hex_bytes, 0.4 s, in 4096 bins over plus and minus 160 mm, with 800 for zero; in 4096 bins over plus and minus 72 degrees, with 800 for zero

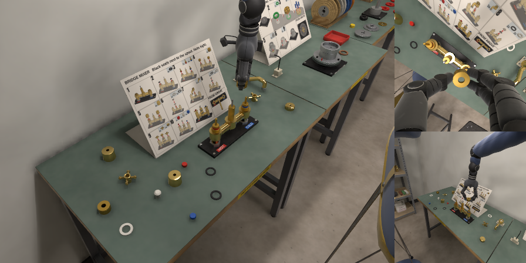R 155 621 918, -2 100 -1, 18 1 98, 28, tips 0 -26 176, 15 24 177, -15 25 178. Camera 844, 0 69 73, 100 0 0

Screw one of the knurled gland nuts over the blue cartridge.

6FE8E8AA47F87FB7E7EB0800800800800800800800800800
